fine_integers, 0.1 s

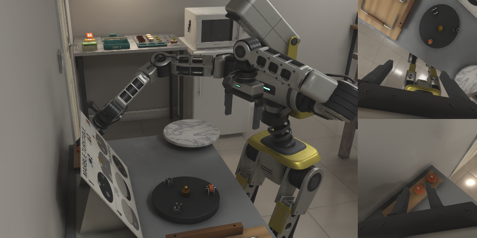R 631 -462 75, 45 -54 -71, -76 -64 0, 38. L 328 127 322, 0 0 -100, 0 -100 0, 110. Base. Camera 1051 854 788, -51 -75 -42, -83 56 0
63148,-46243,7527,23959,-11160,9871,3764,32821,12728,32193,31407,28,6,11000,0,0,0

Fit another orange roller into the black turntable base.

63575,-46723,6157,23944,-11198,9863,3764,32824,12722,32190,31407,26,4,11000,-14,0,0
